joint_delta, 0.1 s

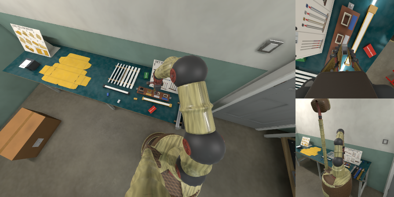R joints -43 28 31 89 0 32 95, 455 391 854, -1 -1 -100, -79 -61 1, 19. Torso joints 256. Base. Head 31 66. Camera 28 228 1723, 34 21 -92, 52 -85 0

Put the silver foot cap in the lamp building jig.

R518528499474500494609491
